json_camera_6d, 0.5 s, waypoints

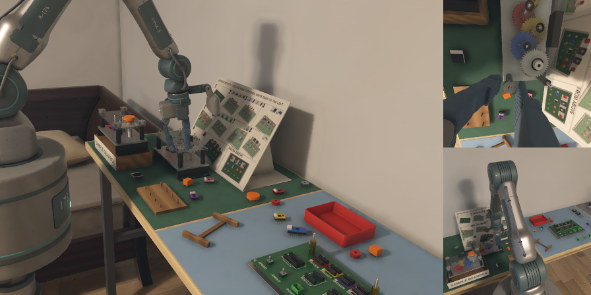R -115 -5 1313, 9 92 38, 97 -17 19, 30. Base. Camera 1363, 5 -94 -35
{"arm": {"position": [-0.115, -0.005, 1.313], "rotation": [-0.243, -0.350, 0.905, 0.966, -0.170, 0.193], "gripper": 0.030}, "base": [0.000, 0.000, 0.000]}

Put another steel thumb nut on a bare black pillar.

{"arm": {"position": [-0.134, -0.069, 1.375], "rotation": [-0.647, -0.289, 0.706, 0.761, -0.311, 0.570], "gripper": 0.030}, "base": [0.000, 0.000, 0.000]}
